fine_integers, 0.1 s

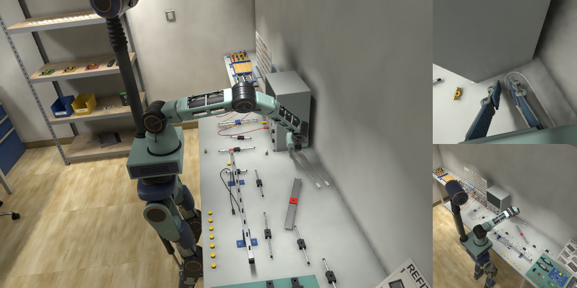R 647 194 38, 7 60 -79, 99 -11 0, 23. Base. Camera 271 -1133 994, -1 84 -55, 99 -5 -10
64710,19409,3769,-19588,-17506,-6619,2287,0,0,0

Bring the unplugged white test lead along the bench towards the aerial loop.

64710,19409,2369,-19609,-17506,-6633,2287,-4,3,0
